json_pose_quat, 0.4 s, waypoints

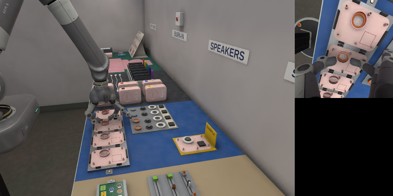R 412 188 830, -1 0 -100, 97 24 -1, 36, tips 0 -32 158, 30 116 165, 0 27 159, -30 117 164. Base. Camera 419 -644 1307, 22 89 -41, 97 -25 -2
{"arm": {"position": [0.412, 0.188, 0.830], "rotation": [0.005, -0.618, -0.786, 0.006], "gripper": 0.036, "thumb": [0.000, -0.032, 0.158], "index": [0.030, 0.116, 0.165], "middle": [0.000, 0.027, 0.159], "ring": [-0.030, 0.117, 0.164]}, "base": [0.000, 0.000, 0.000]}

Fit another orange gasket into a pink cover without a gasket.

{"arm": {"position": [0.449, 0.183, 0.849], "rotation": [0.001, -0.765, -0.644, 0.004], "gripper": 0.034, "thumb": [0.000, -0.030, 0.158], "index": [0.030, 0.124, 0.157], "middle": [0.000, 0.027, 0.161], "ring": [-0.030, 0.124, 0.158]}}
